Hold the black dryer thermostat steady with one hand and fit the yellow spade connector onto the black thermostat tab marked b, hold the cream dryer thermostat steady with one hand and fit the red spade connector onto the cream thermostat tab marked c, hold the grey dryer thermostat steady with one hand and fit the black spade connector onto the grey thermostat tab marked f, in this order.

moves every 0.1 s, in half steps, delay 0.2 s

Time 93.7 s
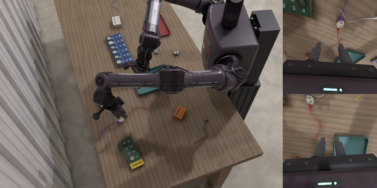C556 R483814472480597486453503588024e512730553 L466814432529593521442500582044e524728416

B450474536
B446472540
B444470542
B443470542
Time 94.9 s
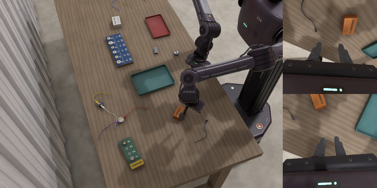C556 R555813480485597480427503568024e556730565 L552813437520594529419499559044e610728440

hold
hold
hold
hold
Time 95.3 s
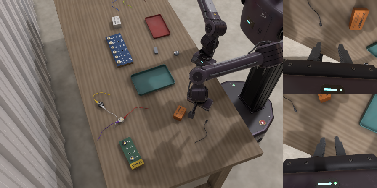C556 R561813482486597480425503566024e559730567 L559813438519594529417500556044e616728444

hold
hold
hold
hold
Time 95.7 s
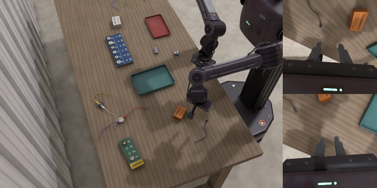C556 R561813481486597480425503566024e559730567 L559813438519594529418500557044e617728443

R496500520503508492526 L508504500500498500480
R491502541507516480500 L516508499500496500500
R483504564508520476500e488496541 L520510498499496501500
R475506585511522476500e489492553 L523514498499496501500
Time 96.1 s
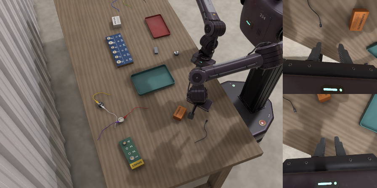C556 R560813483488597481427504568024e559730568 L559814437519594529417500556044e617728442

R472506594511522476500e490492558 L526516495500496500500
R472508594512522478500e495490556 L526520495499496499500
R470508592512520481500e495498551 L526524495
R470508592512518481500e498496545 L524528494499496501500
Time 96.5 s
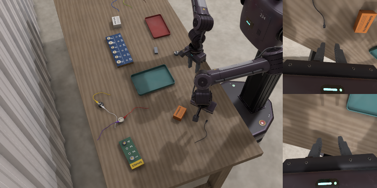C556 R555815499504599489441511580049e556729580 L563817436518594530415499553024e623729436

R470510592514518482500e503490538 L520532495
R470512592513518485500e501498534 L519534497500498500500
R469514591513516485500e497508530 L513534499500498500500
R469518591515516484500e496512522 L507530502
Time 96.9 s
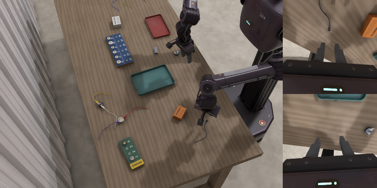C556 R548817519517598497455510589050e556727592 L568823435517594529414500551024e627732431

R472526588515518484500e497512511 L506528500
R474532584515516484500e499504499 L506526500
R478544571513512488500e495510488 L504524502
R483554553510510493500e491522487 L503520500
